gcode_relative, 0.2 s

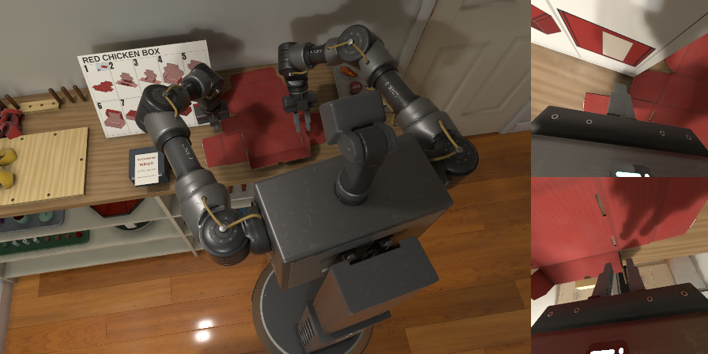R 484 -99 67, -59 5 -81, -8 -100 0, 24. L 625 183 26, 9 -1 -100, -8 -100 0, 0. Base. Camera -205 249 1226, 43 -13 -90, -33 -94 -3

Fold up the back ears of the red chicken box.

T1 G91 G1 X23.2 Y-19.6 Z3.6 A-0.9 B-7.8 C0.1 S0.2
